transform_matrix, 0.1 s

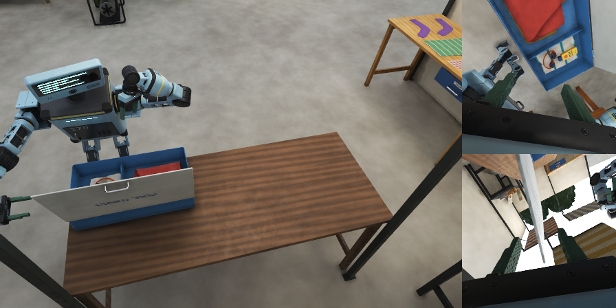R 694 -167 365, 0 100 -1, -97 0 23, 62. L 297 265 452, 14 -26 -96, 76 -59 27, 80. Base. Camera 1535 473 1488, -64 17 -75, 22 97 3
right matrix: -0.226 -0.974 -0.004 0.694 -0.009 -0.002 1.000 -0.167 -0.974 0.226 -0.008 0.365; gripper: 0.062
left matrix: 0.635 0.759 0.141 0.297 0.764 -0.592 -0.256 0.265 -0.110 0.270 -0.956 0.452; gripper: 0.080
base: 0.000 0.000 0.000

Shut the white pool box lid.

right matrix: -0.225 -0.974 -0.005 0.695 -0.009 -0.003 1.000 -0.163 -0.974 0.225 -0.009 0.364
left matrix: 0.635 0.759 0.141 0.297 0.764 -0.592 -0.255 0.265 -0.110 0.270 -0.956 0.452
